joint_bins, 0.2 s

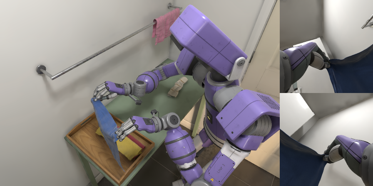R joints 37 48 -30 129 -36 -41 76, 549 -177 349, 92 10 -39, 38 7 92, 0, tips 14 41 125, 21 50 126, 4 49 127, -13 47 122. L joints 46 19 -59 132 -62 -82 62, 478 46 350, 92 12 -38, -37 -13 -92, 0, tips 15 -41 125, 22 -51 126, 3 -49 127, -12 -47 121. Torso joints 483. Base. Camera 496 501 972, -17 -72 -68, -97 24 -2

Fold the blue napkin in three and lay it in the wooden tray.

144 146 124 123 167 132 122 0 128 128 128 128 128 128 128 128 128 128 128 128 130 105 126 125 129 108 108 0 128 128 128 128 128 128 128 128 128 128 128 128 128 128 128 128
